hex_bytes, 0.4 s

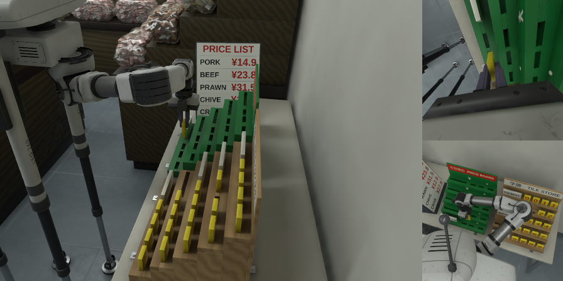R -84 623 1090, 0 100 -1, 99 0 -12, 11. Base. Camera 783, 2 54 84, 100 -3 0

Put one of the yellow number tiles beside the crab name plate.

95577BAB7800800800FFF800800800
